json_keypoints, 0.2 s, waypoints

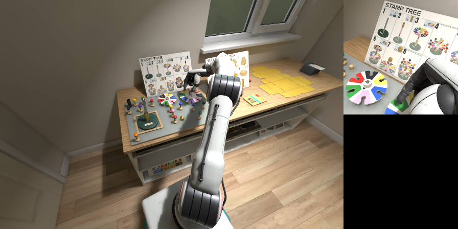R 672 -335 122, -6 43 -90, 99 11 -1, 21, tips 21 36 177, 22 97 178, 9 61 105, -14 57 94, -30 55 85. Camera 14 119 688, 62 -31 -72, -44 -90 0
{"arm": {"points": [679.3, -386.0, 230.1, 651.8, -337.1, 122.0, 692.9, -332.5, 121.5], "thumb": [21.4, 36.4, 176.5], "index": [21.5, 96.9, 177.8], "middle": [8.8, 61.3, 105.2], "ring": [-14.0, 56.8, 93.8], "little": [-29.9, 55.1, 84.6]}}

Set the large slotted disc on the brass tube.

{"arm": {"points": [687.3, -424.1, 231.1, 661.3, -375.8, 122.3, 702.6, -371.2, 122.4], "thumb": [21.6, 36.5, 176.6], "index": [21.2, 96.0, 177.7], "middle": [8.6, 61.5, 105.6], "ring": [-14.1, 57.0, 93.6], "little": [-29.5, 55.0, 84.7]}}
